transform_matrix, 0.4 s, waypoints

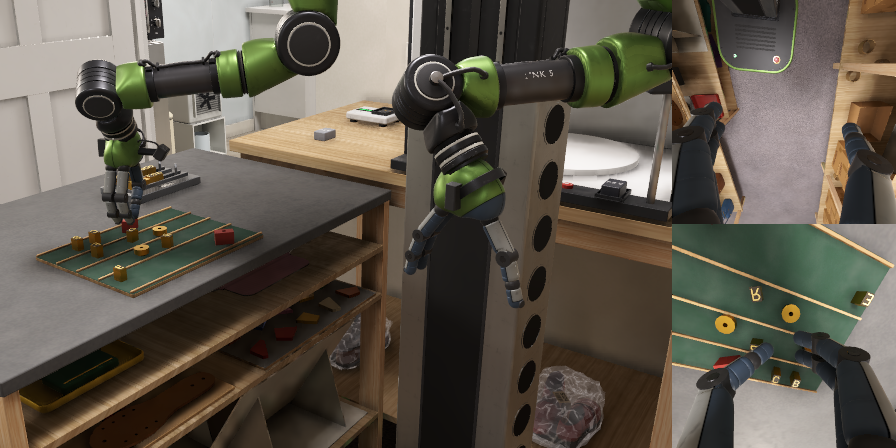R 293 -468 79, 7 6 -100, 84 53 9, 22, tips 0 -20 146, 12 19 146, -12 19 146. L 224 189 138, 0 0 -100, 0 100 0, 126, tips 0 75 145, 12 -74 147, -12 -74 147. Base. Camera 955 643 533, -69 -63 -36, -68 74 0
right matrix: -0.535 0.842 0.067 0.293 0.845 0.532 0.056 -0.468 0.012 0.087 -0.996 0.079; gripper: 0.022; thumb: 0.000 -0.020 0.146; index: 0.012 0.019 0.146; middle: -0.012 0.019 0.146
left matrix: -1.000 0.004 0.001 0.224 0.004 1.000 -0.002 0.189 -0.001 -0.002 -1.000 0.138; gripper: 0.126; thumb: 0.000 0.075 0.145; index: 0.012 -0.074 0.147; middle: -0.012 -0.074 0.147
base: 0.000 0.000 0.000

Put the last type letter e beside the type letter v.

right matrix: -1.000 0.021 -0.005 0.344 0.021 0.998 0.064 -0.407 0.007 0.064 -0.998 0.079; index: 0.012 0.019 0.147
left matrix: -1.000 0.004 0.001 0.223 0.004 1.000 -0.003 0.189 -0.001 -0.003 -1.000 0.139
base: 0.000 0.000 0.001
